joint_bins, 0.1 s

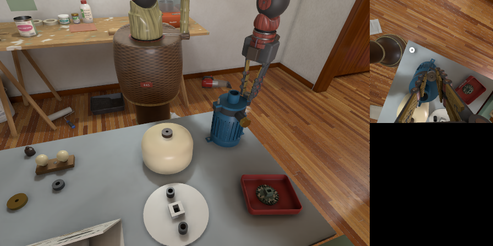R joints -39 26 23 83 0 48 84, 523 399 200, 0 0 -100, 72 70 0, 25. Torso joints 261. Base. Camera 1147 141 583, -76 5 -64, 4 100 3

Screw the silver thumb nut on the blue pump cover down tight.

128 128 128 128 128 128 173 42 128 128 128 128
